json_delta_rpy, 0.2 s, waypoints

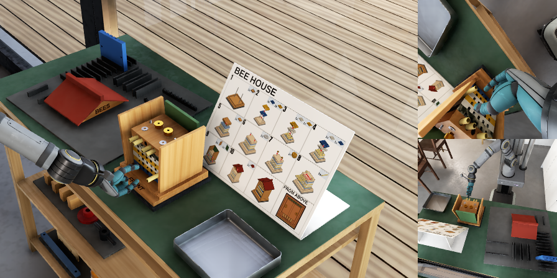R 531 -302 108, 100 5 -8, -8 -1 -100, 21, tips 13 14 105, 13 59 105, 5 36 62. Base. Camera -93 -1333 1131, 51 61 -60, 77 -64 1

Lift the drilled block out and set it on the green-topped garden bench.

{"arm": {"position": {"x": 7.1, "y": 10.9, "z": 10.3}, "rotation": {"roll": -0.2, "pitch": 2.1, "yaw": 1.3}, "grip": 0.14, "thumb": {"thumb_x": 0.0, "thumb_y": 9.4, "thumb_z": 0.0}, "index": {"index_x": 0.0, "index_y": -5.4, "index_z": -0.1}, "middle": {"middle_x": -0.2, "middle_y": 0.1, "middle_z": 0.3}}, "base": {"forward": 0.0, "left": 0.2, "turn_left": 0.0}}
